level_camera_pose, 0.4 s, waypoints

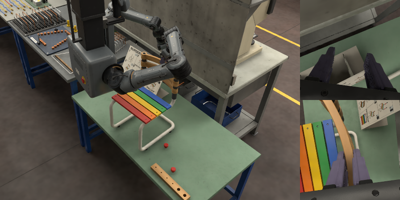R 118 1095 1610, -29 91 30, 72 0 70, 15. L 172 1269 1950, 37 93 4, 14 -1 -99, 55. Base. Camera 1593, 2 66 75, 100 -3 0
R529774653471591530572500570015 L543817737537593504514499401055 B500500500

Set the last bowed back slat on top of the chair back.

R529774652471591530572500570030
